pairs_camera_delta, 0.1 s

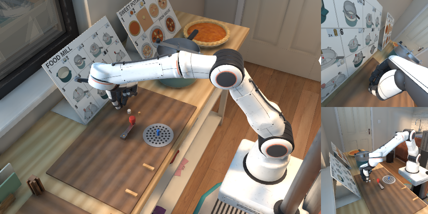R -173 -16 1363, 1 71 70, 31 -67 67, 9, tips 22 51 177, 33 81 178, 9 82 178, -14 58 83, -31 58 75. Camera 999, -1 -71 -70

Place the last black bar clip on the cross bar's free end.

position x=+29 y=-39 z=-13 rotation rx=-0.2 ry=+0.3 rz=+0.2 grip=-9 thumb thumb_x=+1 thumb_y=+9 thumb_z=-3 index index_x=-1 index_y=-4 index_z=-2 middle middle_x=+0 middle_y=-4 middle_z=-2 ring ring_x=+0 ring_y=+1 ring_z=-3 little little_x=+0 little_y=+1 little_z=-2
